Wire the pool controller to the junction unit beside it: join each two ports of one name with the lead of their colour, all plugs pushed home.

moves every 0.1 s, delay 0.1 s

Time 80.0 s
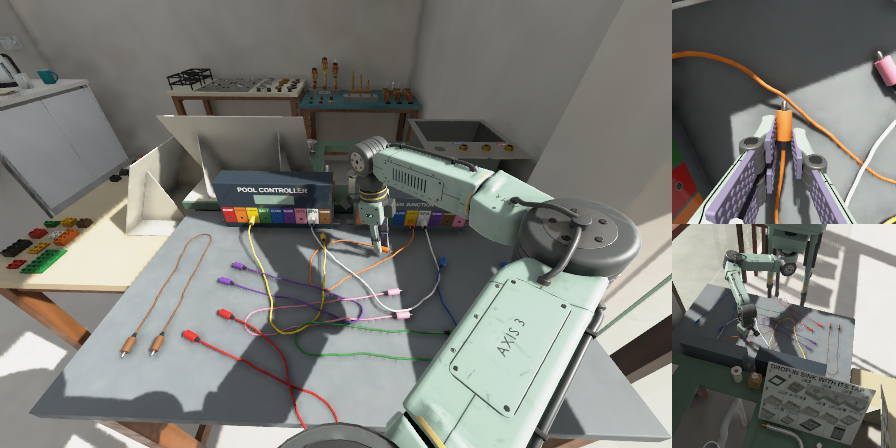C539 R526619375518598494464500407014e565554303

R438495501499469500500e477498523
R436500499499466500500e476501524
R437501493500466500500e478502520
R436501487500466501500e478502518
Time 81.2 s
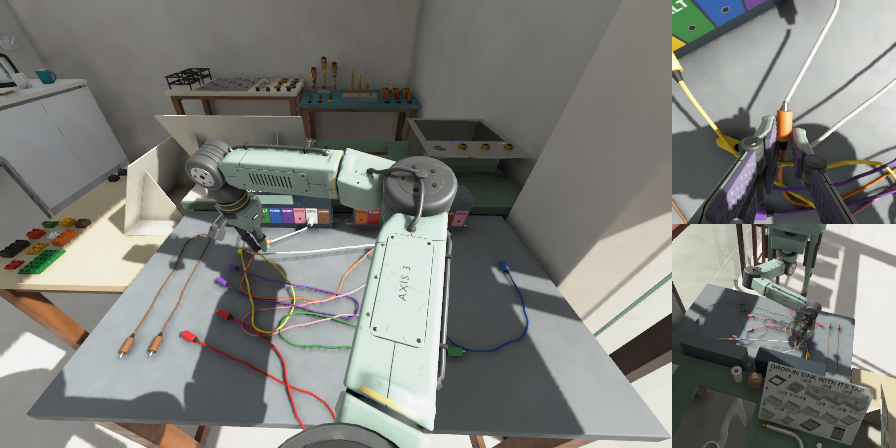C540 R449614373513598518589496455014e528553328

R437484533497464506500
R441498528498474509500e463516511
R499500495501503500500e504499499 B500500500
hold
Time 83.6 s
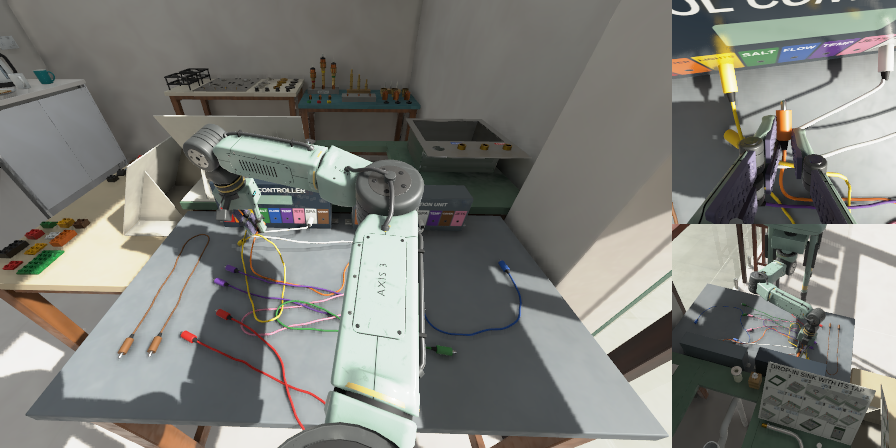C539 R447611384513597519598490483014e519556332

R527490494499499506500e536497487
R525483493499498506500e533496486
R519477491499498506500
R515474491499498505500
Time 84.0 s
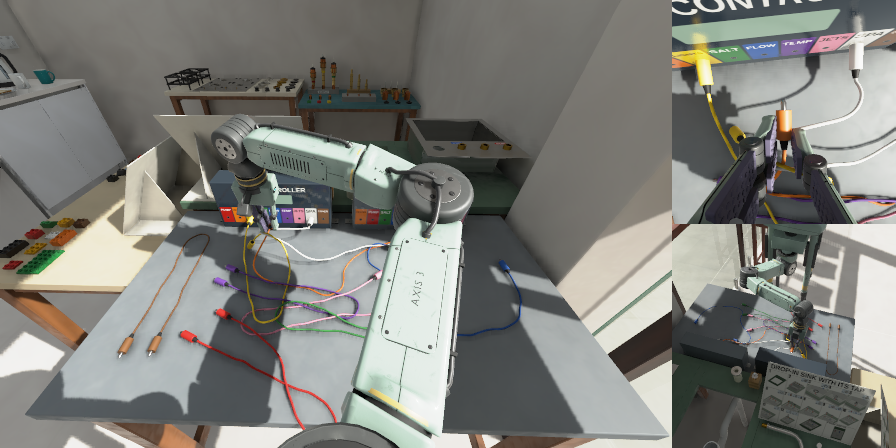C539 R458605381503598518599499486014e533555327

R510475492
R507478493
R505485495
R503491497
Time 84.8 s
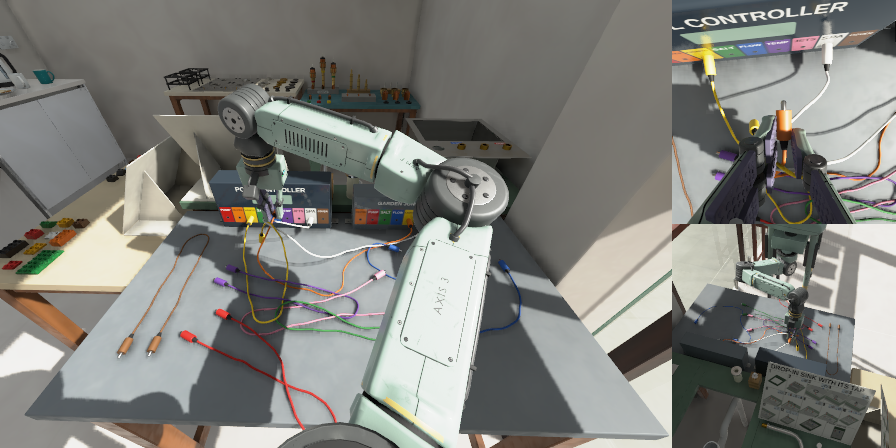C539 R462593377500598518599502487014e540551322

hold
hold
R500501498503504500500e502495497
R500503495506509499500
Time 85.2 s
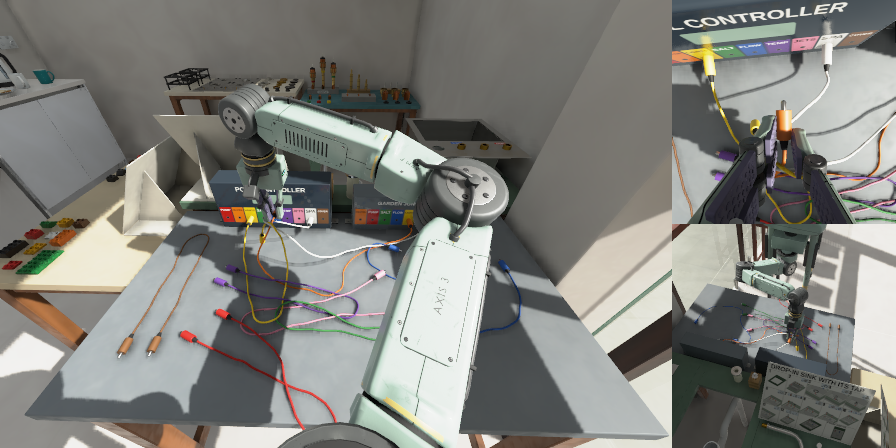C539 R462593377500598518599502486014e540551322

R500505493510517497500e501495498
R501506494515525495500e494497502
R501506493517530493500e484488503
R501506492517531491500e472481504
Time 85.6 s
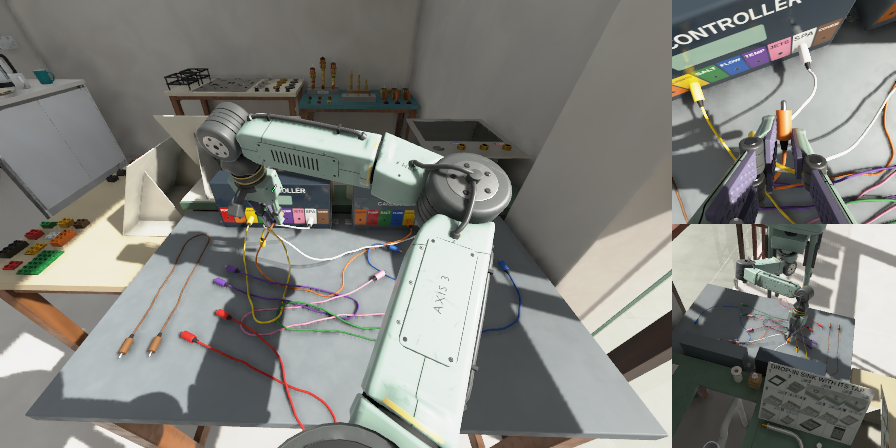C539 R463596374514593534591502458014e539549322

R501505492515529490500e466482506
R501505493511524490500e466488507
R501504494507515493500
R501503495503508497500
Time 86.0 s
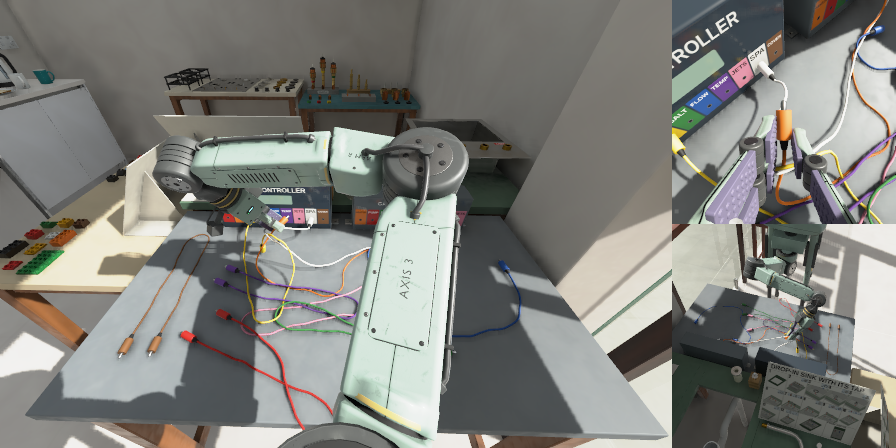C539 R463599371542581541568502427014e526542324

R500502497
hold
hold
hold
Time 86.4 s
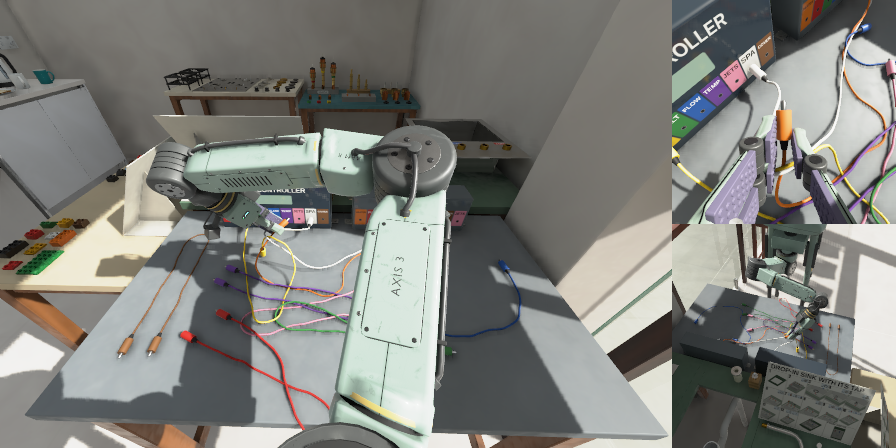C539 R463599370545580540565502424014e523541325

hold
R502497503501500499500
R505494507503500496500
R509489512508500490500
R511485516512500485500
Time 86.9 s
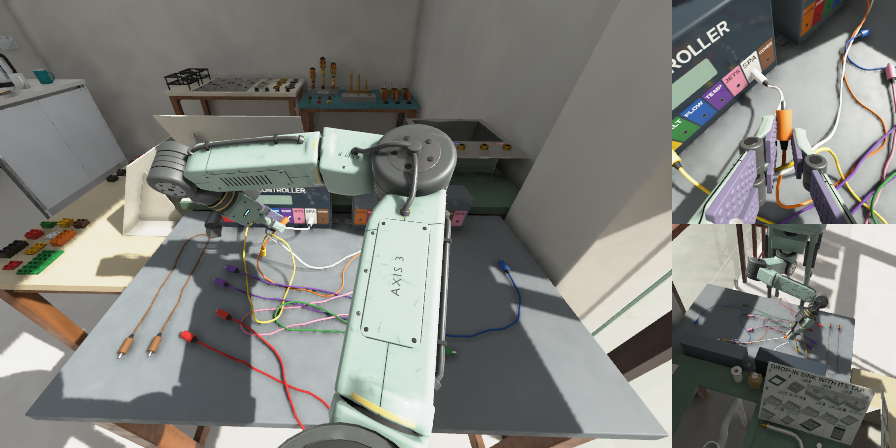C539 R464598371547578542565502424014e523541325

R511484517513500485500
R510485516512500487500e487488496
R508490510507500492500
R504493506
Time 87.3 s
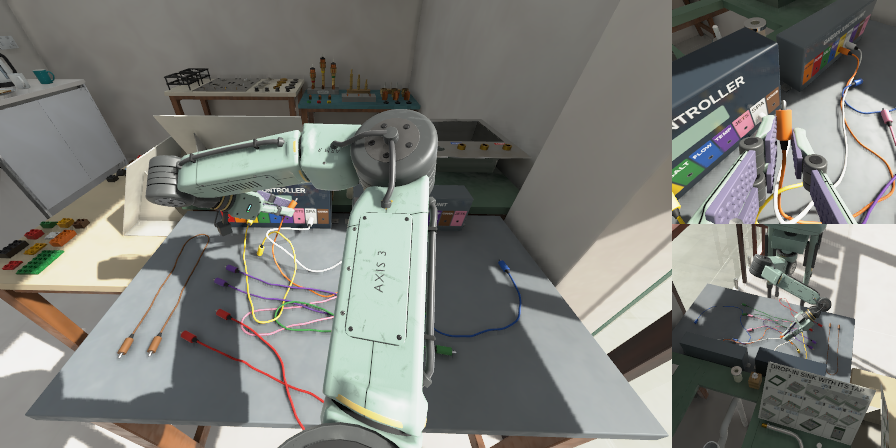C539 R469592378561558554565502424014e517536323

R502497503
hold
hold
hold
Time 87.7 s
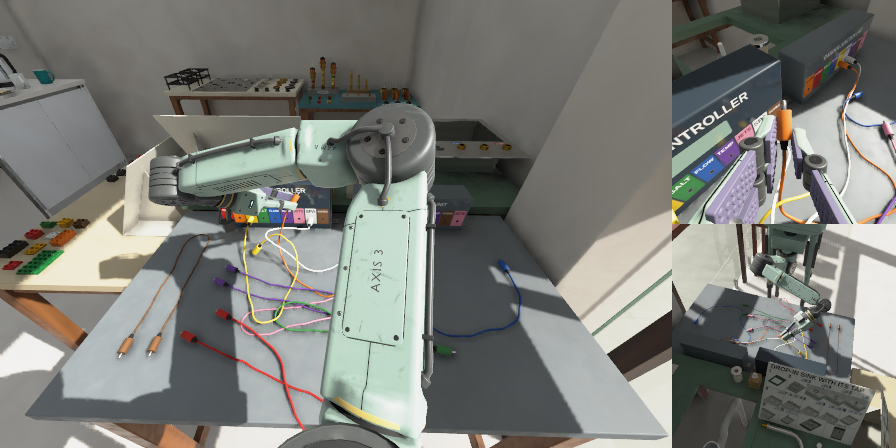C539 R470590380563555555565502424014e516535323

hold
hold
hold
hold
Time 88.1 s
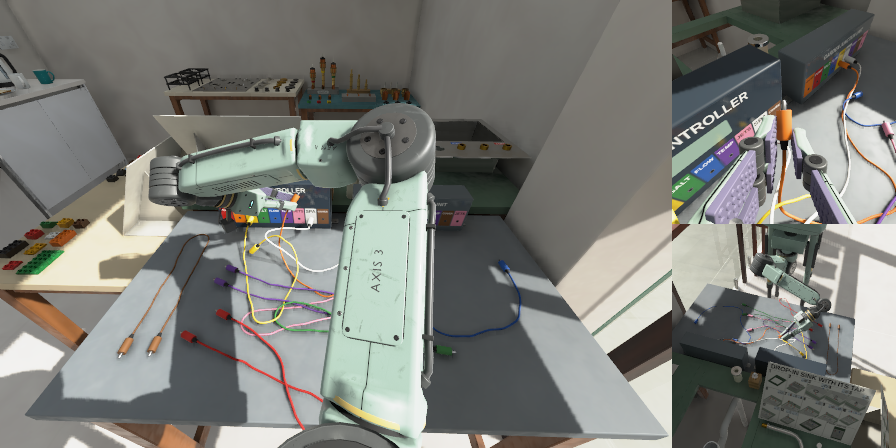C539 R470590380563555555565502424014e516535323

hold
hold
R491502500499498501500
R481503501497495503500
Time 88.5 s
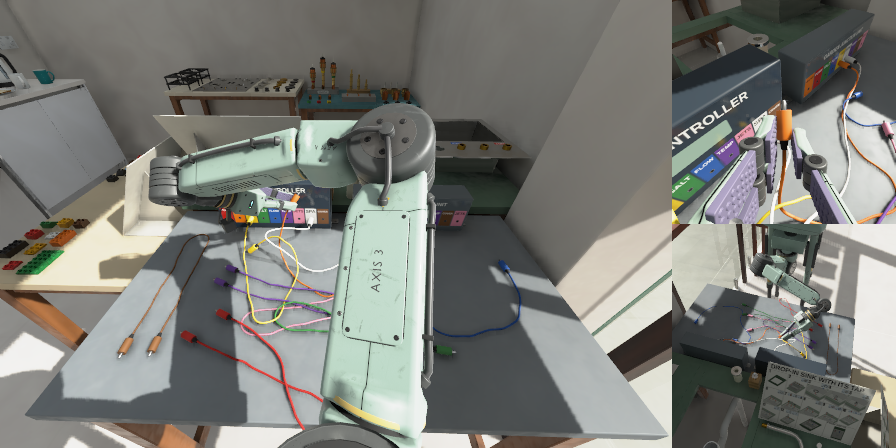C539 R470590380563555555565502424014e516535323

R468505501491487508500e502512507
R459507501485478514500e514522509
R456510502480473516500e518525509
R457512504478472515500e513525509
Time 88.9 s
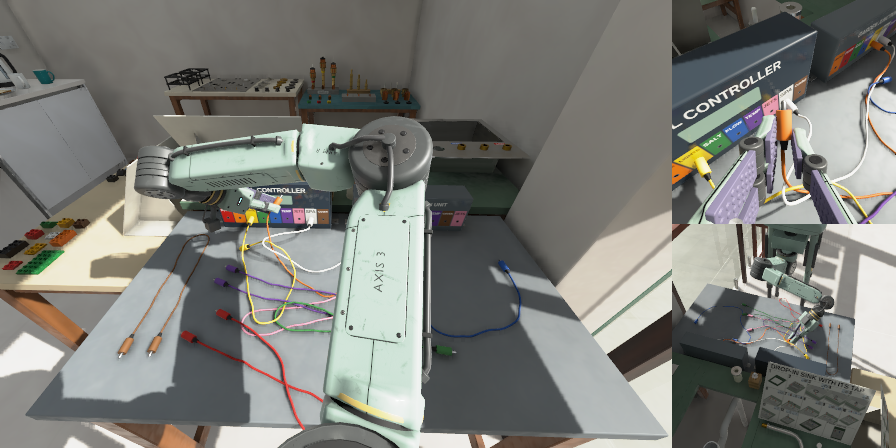C539 R457592380544569557578501438014e518541326

R458514506475471512500e504528511
R460518508474471510500e492531514
R459523511475472507500e480533515
R461528514479476505500e467531515
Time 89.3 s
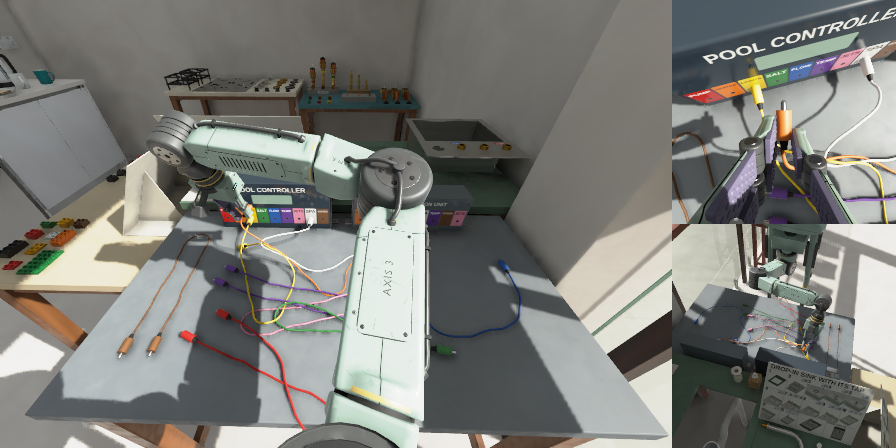C539 R439598383508593537597501476014e518552331

R471533517487485502500e468526511
R483535518e478521507
R494526514
R499517510
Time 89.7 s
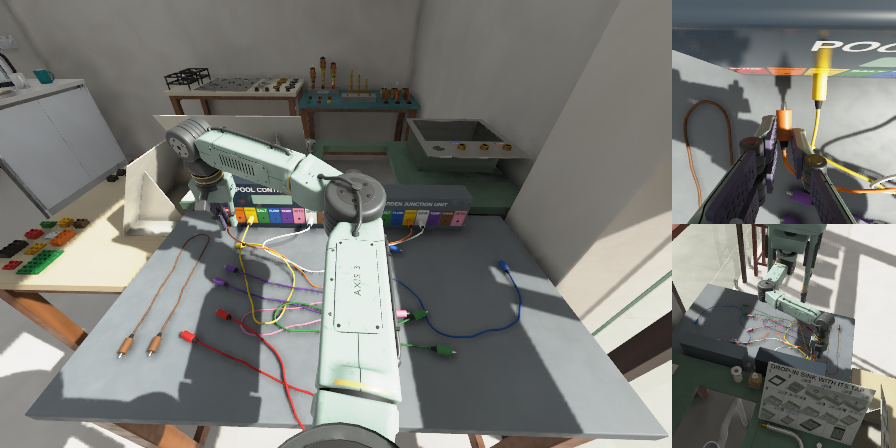C539 R426612390498599517600502499014e506564336

R500507505
R500502501
hold
hold
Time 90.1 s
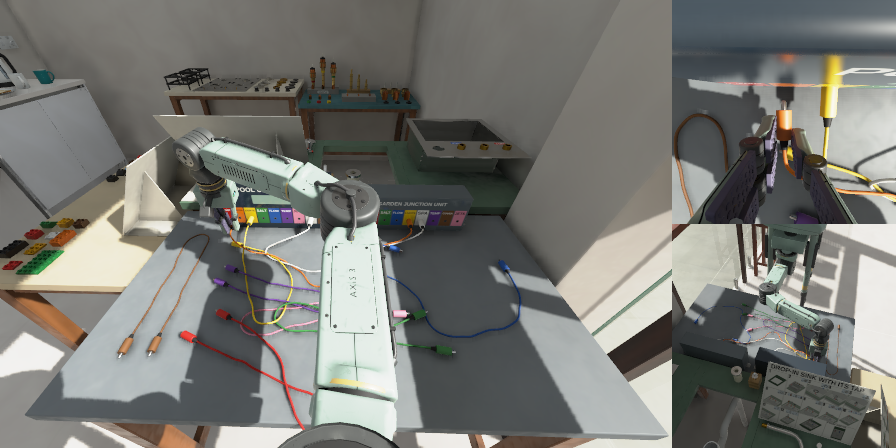C539 R426617392498598517600502499014e505567337

R503500504503501499500
R504500507506503498500
R503500508
R501500508502501499500
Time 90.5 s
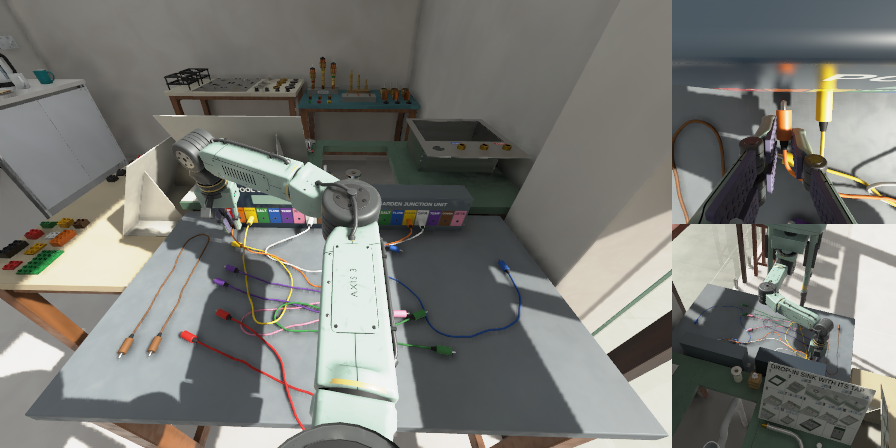C539 R427617394500598522600501497014e505566337

R501500510
R501500510502500500500
R500500510
R500500510
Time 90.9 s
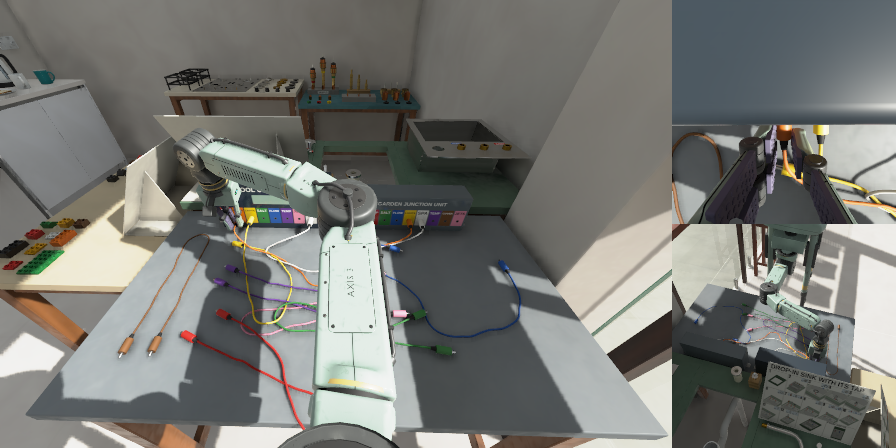C539 R427617397501597523600500496014e504566337

hold
hold
R501500503501500500500
R500500501500500500513
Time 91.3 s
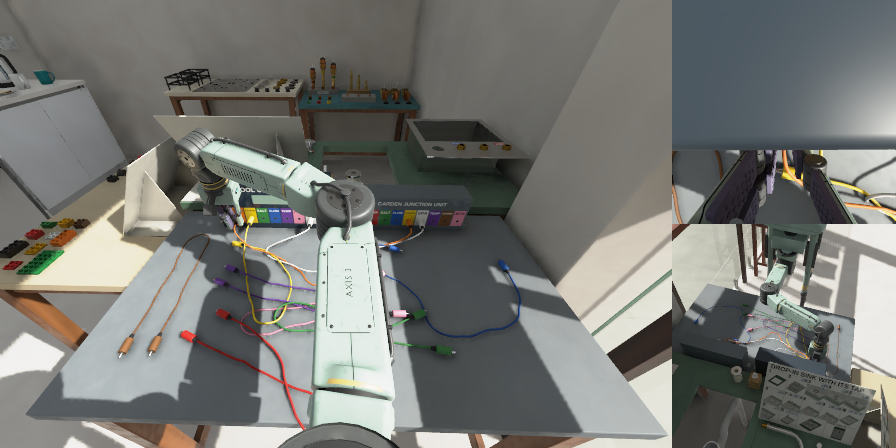C539 R427617398501597523600500496014e503567337

R500500500
hold
hold
R501498499
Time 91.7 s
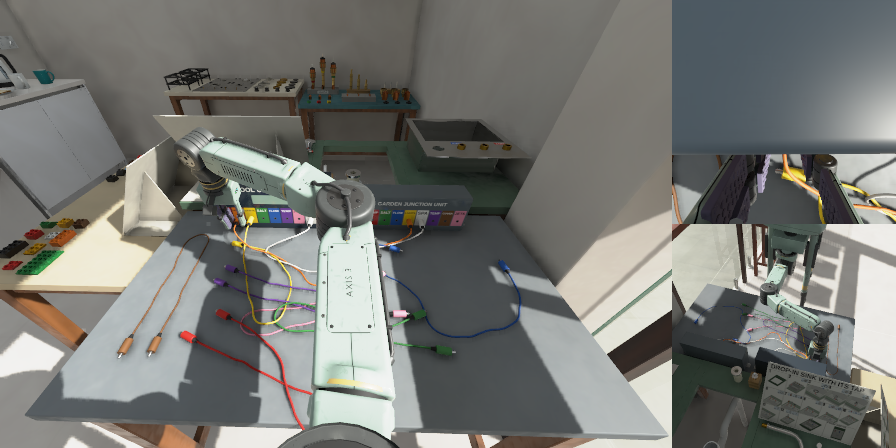C539 R427617398501597523600500496027e503567337

R501491497e501492499
R504483493500501500500e506487497
R520478488499507500500
R538479484498515501519
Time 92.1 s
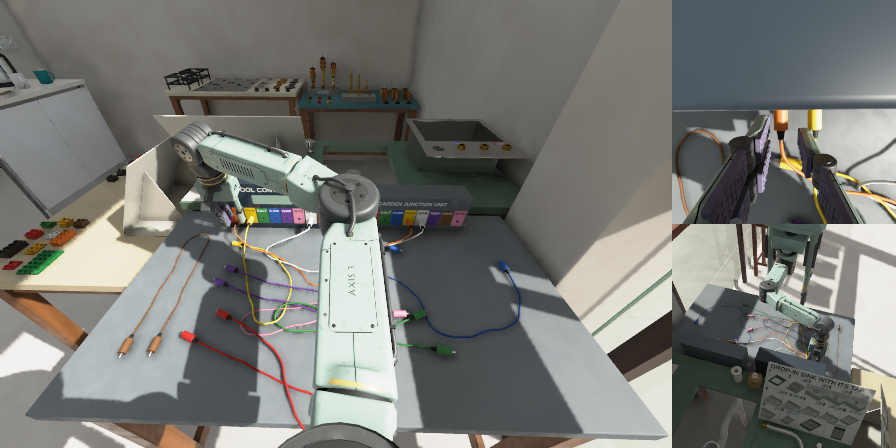C539 R429612395501597523600500494027e504564336

R553487484497524501500e542490492
R560496485496531501500e545493489
R562501486496533501500e545496487
R564501486496533501500e546498484
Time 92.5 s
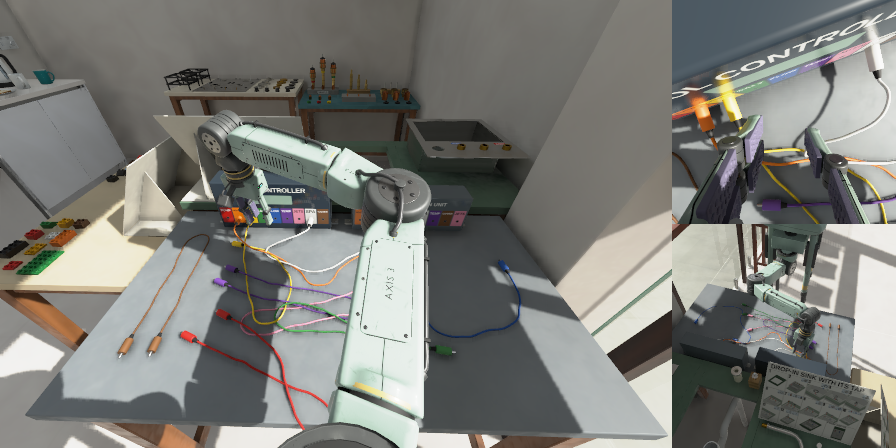C539 R452607389507598518590501457044e522559332

R564501486496534502500e546499481
R563501485496534502500e544500479
R564501485497534502500e544501476
R564501486497534503500e543501473
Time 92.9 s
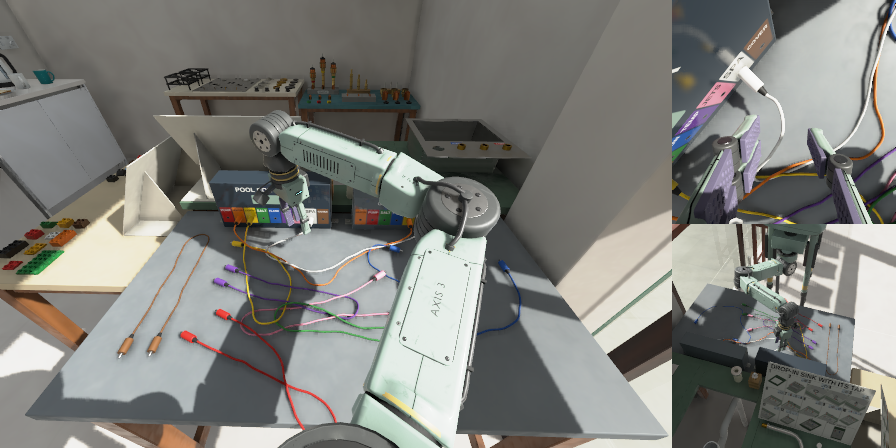C539 R479607382511599509558501419046e542559324

R562501486498533503500e540502471
R562501487498533503500e538501468
R562501486499533503500e536502466
R562501486499533503500e534501463
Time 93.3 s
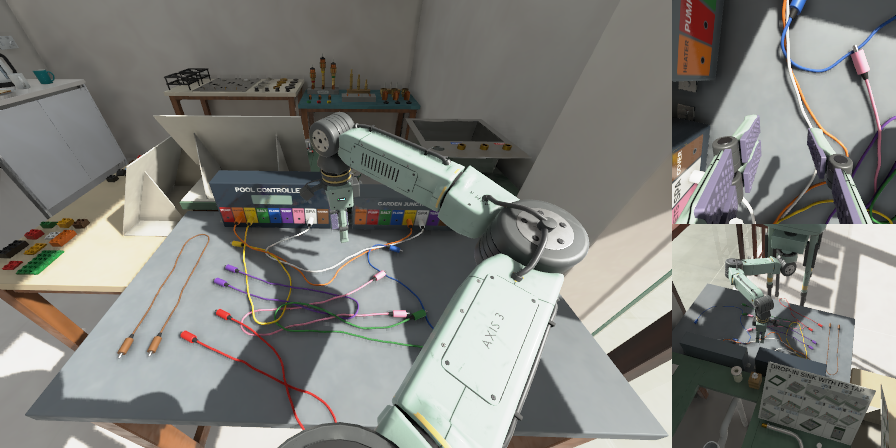C539 R507607376508600502511501401046e560559311

R561501487500531503500
R558503492500527502500
R544510507500517502500
R528517522
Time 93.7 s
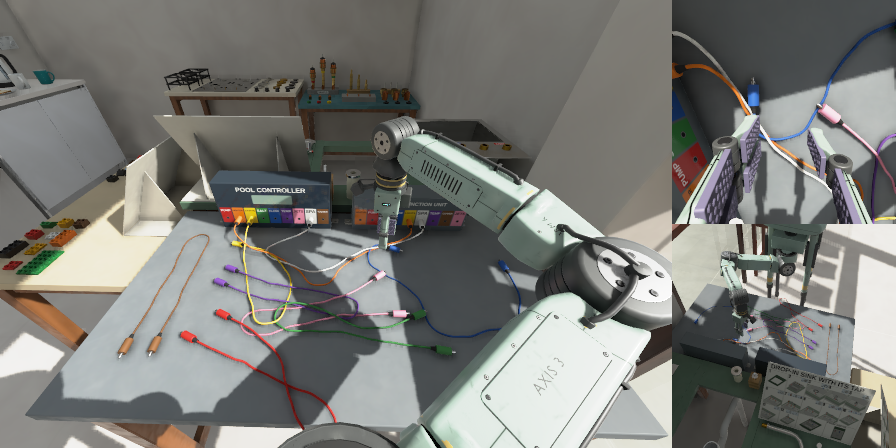C539 R533609372503600499468500405046e573561295

R513516524500501499500e493505513
R503511517
R499504509
R499502503
